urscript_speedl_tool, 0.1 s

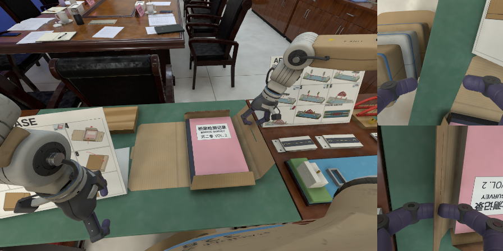R 248 485 427, -18 98 -1, -98 -18 -8, 0, tips 0 -10 129, 0 5 130. L -190 402 98, 2 100 0, -38 1 92, 52, tips 0 34 133, 0 -34 133. Base. Head -23 49. Camera 561, 0 75 66, 100 0 0

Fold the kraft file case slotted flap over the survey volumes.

speedl(in_tool([-0.001, 0.029, 0.005, 0.38, -0.01, 0.00]), a=5) # right
rq_move(255) # right
set_thumb([0.000, 0.000, 0.000]) # right
set_index([0.000, -0.012, -0.004]) # right
speedl(in_tool([0.000, 0.000, 0.000, 0.00, 0.00, 0.00]), a=5) # left
rq_move(150) # left
set_thumb([0.000, 0.000, 0.000]) # left
set_index([0.000, 0.000, 0.000]) # left
set_base([0.000, 0.000, 0.00])
set_head([0.00, 0.00])
